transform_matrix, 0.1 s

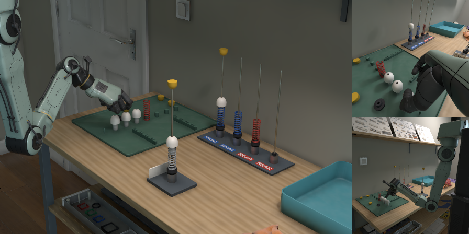R 552 213 99, 43 28 -86, 56 -83 1, 29, tips 22 23 128, 22 89 131, 8 53 89, -13 48 80. Base. Camera -289 -1628 947, 47 79 -40, 86 -51 1
matrix: 0.712 0.557 0.428 0.552 0.482 -0.831 0.279 0.213 0.511 0.007 -0.860 0.099; gripper: 0.029; thumb: 0.022 0.023 0.128; index: 0.022 0.089 0.131; middle: 0.008 0.053 0.089; ring: -0.013 0.048 0.080
base: 0.000 0.000 0.000

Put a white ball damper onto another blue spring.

matrix: 0.716 0.561 0.415 0.544 0.485 -0.828 0.282 0.224 0.502 0.000 -0.865 0.076; index: 0.022 0.089 0.130; ring: -0.013 0.048 0.079
